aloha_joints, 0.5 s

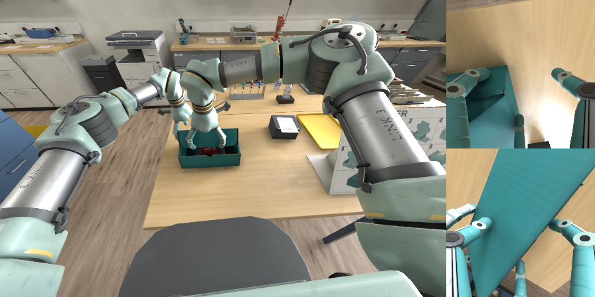R joints 112 8 -111 90 -102 86 53, 529 11 128, 17 -1 -98, -98 2 -17, 101, tips 0 -60 146, 49 31 147, -50 28 147. L joints 91 13 -92 50 -114 96 27, 667 95 65, 8 -14 -99, 94 34 3, 111, tips 0 63 147, 55 -32 147, -54 -34 147. Torso joints 325. Base. Head -6 46. Camera 107 -8 511, 69 -7 -72, -10 -100 0
[1.589, 0.230, -1.610, 0.877, -1.986, 1.683, 0.474, 0.78, 0.000, 0.063, 0.147, 0.055, -0.032, 0.147, -0.054, -0.034, 0.147, 1.961, 0.139, -1.930, 1.564, -1.786, 1.498, 0.931, 0.71, 0.000, -0.060, 0.146, 0.049, 0.031, 0.147, -0.050, 0.028, 0.147, 0.325, 0.000, 0.000, 0.000, -0.100, 0.799]

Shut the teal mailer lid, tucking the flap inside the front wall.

[1.590, 0.232, -1.609, 0.880, -1.984, 1.683, 0.468, 0.79, 0.000, 0.063, 0.147, 0.055, -0.032, 0.147, -0.055, -0.035, 0.146, 1.926, 0.124, -1.930, 1.434, -1.708, 1.539, 0.797, 0.68, 0.000, -0.058, 0.147, 0.050, 0.028, 0.147, -0.050, 0.025, 0.146, 0.325, 0.000, 0.000, 0.000, -0.099, 0.799]
